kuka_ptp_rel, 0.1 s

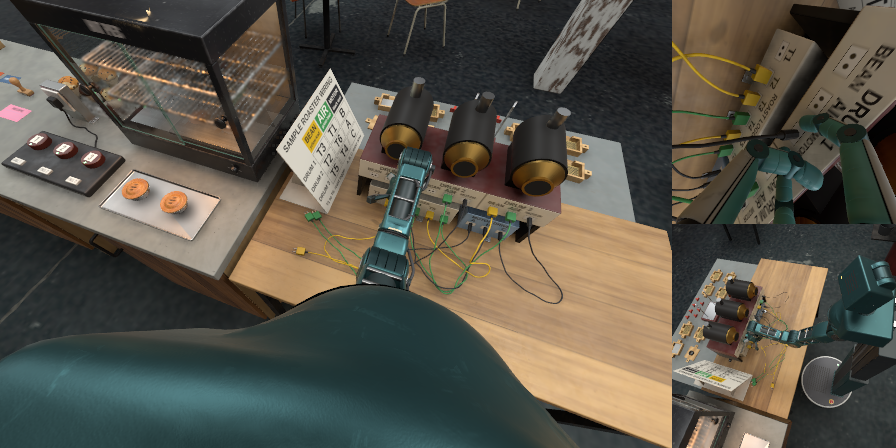R joints 1 33 72 0 -104 0, 655 -6 153, 66 -1 -75, 75 -1 66, 42, tips 0 30 106, 26 15 153, -25 15 153. Torso joints 834. Base. Head 19 60. Camera 93 22 852, 47 16 -87, 33 -94 0

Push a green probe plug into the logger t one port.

PTP_REL {A1 -0.54, A2 -0.71, A3 2.55, A4 0.00, A5 -1.82, A6 -0.46}
GRIP(42.1)
